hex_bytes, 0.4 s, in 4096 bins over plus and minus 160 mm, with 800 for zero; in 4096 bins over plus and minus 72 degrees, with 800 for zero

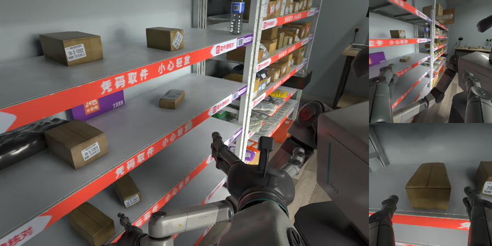R -269 731 585, -83 30 47, 50 1 87, 126, tips 0 -74 146, 12 74 147, -12 74 147. L 129 255 384, 21 7 98, 98 3 -21, 126, tips 0 75 145, 12 -74 147, -12 -74 147. Camera 774, 0 46 89, 100 1 0

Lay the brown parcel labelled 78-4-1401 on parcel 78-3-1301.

7B3A425A06F68548360008008008008008008008008008008008027FC800800800000800800800800800800800800800
